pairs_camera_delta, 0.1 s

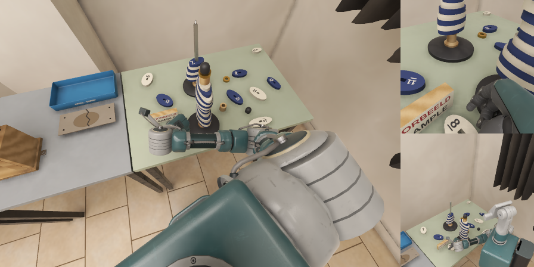R -114 -38 701, -32 8 94, 73 -61 30, 40, tips 16 9 124, 15 85 125, 7 43 74, -10 40 66, -21 39 60. Base. Head -34 63. Camera 654, 0 -45 -89

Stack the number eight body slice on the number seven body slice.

position x=+2 y=+4 z=+8 grip=-1 thumb thumb_x=+0 thumb_y=+0 thumb_z=+0 index index_x=+0 index_y=+0 index_z=+0 middle middle_x=+0 middle_y=+0 middle_z=-1 ring ring_x=+0 ring_y=+0 ring_z=+0 little little_x=+0 little_y=+0 little_z=+0
